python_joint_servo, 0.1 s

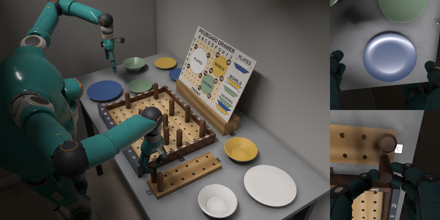R joints 67 94 -61 112 -83 81 17, 387 -396 108, -1 0 -100, -95 -31 1, 18, tips 0 -19 146, 12 17 147, -12 16 147. L joints 94 92 -80 121 -77 83 -41, 374 316 166, 0 0 -100, 0 -100 0, 126, tips 0 75 145, 12 -74 147, -12 -74 147. Torso joints 481. Base. Camera 199 -1130 974, 24 74 -62, 95 -32 -2
right.servo_j([1.168, 1.644, -1.070, 1.962, -1.444, 1.420, 0.296])
right.gripper.move(0.018)
right.move_thumb(0.000, -0.019, 0.146)
right.move_index(0.012, 0.017, 0.147)
right.move_middle(-0.012, 0.016, 0.147)
left.servo_j([1.647, 1.598, -1.389, 2.115, -1.336, 1.455, -0.707])
left.gripper.move(0.126)
left.move_thumb(0.000, 0.075, 0.145)
left.move_index(0.012, -0.074, 0.147)
left.move_middle(-0.012, -0.074, 0.147)
torso.move(0.481)
base.move(0.000, 0.000, 0.000)

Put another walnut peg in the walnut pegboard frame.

right.gripper.move(0.001)
right.move_thumb(0.000, -0.002, 0.138)
right.move_index(0.012, 0.002, 0.141)
right.move_middle(-0.012, 0.004, 0.142)
